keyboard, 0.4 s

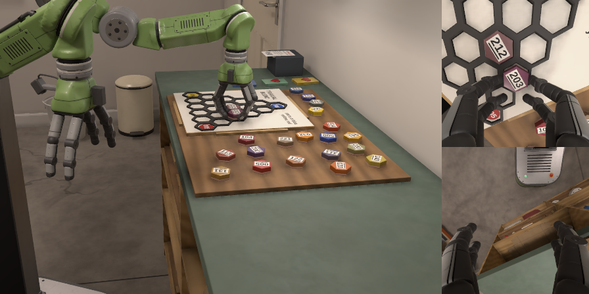R -247 407 886, 0 100 0, 31 0 95, 126, tips 18 -74 147, 18 74 147, -18 74 147, -18 -74 147. L 45 509 1404, 0 100 0, 94 0 -34, 39, tips 18 28 147, 18 -27 147, -18 -21 145, -18 21 145. Base. Camera 554, 1 40 92, 100 -2 0

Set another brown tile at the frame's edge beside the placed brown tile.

L> f1 z7 thumb 0 4 0 index 0 -5 0 middle 0 -5 0 ring 0 5 0
